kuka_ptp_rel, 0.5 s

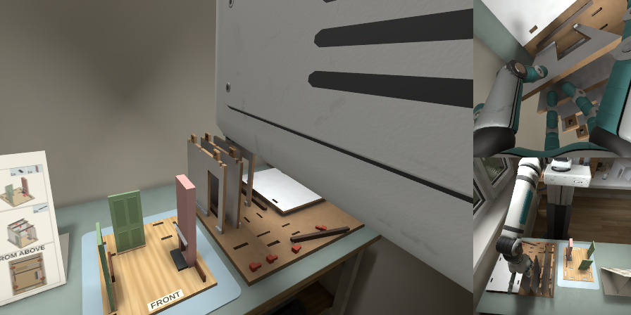R joints 10 71 55 0 54 -104, 749 -118 240, 0 0 -100, -7 100 0, 32, tips 0 -24 146, 113 -36 129, 14 19 147, -14 20 146, -113 -36 129. Torso joints 934. Base. Camera 58 258 469, 82 -45 -36, -46 -89 5

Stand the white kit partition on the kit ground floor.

PTP_REL {A1 -0.10, A2 1.50, A3 -0.82, A4 0.00, A5 -0.69, A6 0.10}
GRIP(22.1)
SET_thumb({thumb_x 0.0, thumb_y 2.9, thumb_z -0.7})
SET_index({index_x 0.3, index_y 0.0, index_z 0.7})
SET_middle({middle_x -2.2, middle_y -2.2, middle_z -0.5})
SET_ring({ring_x 2.1, ring_y -2.9, ring_z -0.9})
SET_little({little_x 1.0, little_y 0.0, little_z 1.0})
